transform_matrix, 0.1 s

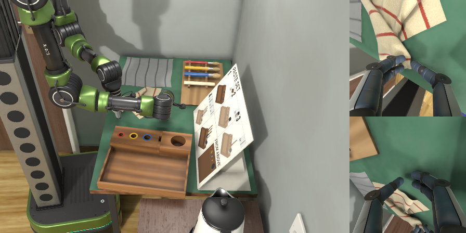R 485 -130 26, 10 45 -89, -35 -82 -45, 15, tips 0 -17 145, 12 15 146, -12 15 146. L 286 -85 27, 10 47 -88, -1 -88 -47, 12, tips 0 15 144, 12 -13 145, -12 -14 145. Base. Camera 270 -1229 1017, 17 72 -67, 98 -20 3
right matrix: 0.933 -0.347 0.096 0.485 -0.352 -0.820 0.451 -0.130 -0.078 -0.455 -0.887 0.026; gripper: 0.015; thumb: 0.000 -0.017 0.145; index: 0.012 0.015 0.146; middle: -0.012 0.015 0.146
left matrix: 0.995 -0.009 0.098 0.286 -0.054 -0.882 0.468 -0.085 0.082 -0.471 -0.879 0.027; gripper: 0.012; thumb: 0.000 0.015 0.144; index: 0.012 -0.013 0.145; middle: -0.012 -0.014 0.145
base: 0.000 0.000 0.000

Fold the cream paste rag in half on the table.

right matrix: 0.932 -0.349 0.095 0.485 -0.353 -0.819 0.453 -0.134 -0.080 -0.456 -0.887 0.029; gripper: 0.024; thumb: 0.000 -0.022 0.145; index: 0.012 0.019 0.146; middle: -0.012 0.020 0.146
left matrix: 0.995 -0.010 0.097 0.285 -0.054 -0.881 0.470 -0.090 0.081 -0.473 -0.877 0.031; gripper: 0.026; thumb: 0.000 0.021 0.146; index: 0.012 -0.021 0.146; middle: -0.012 -0.020 0.146
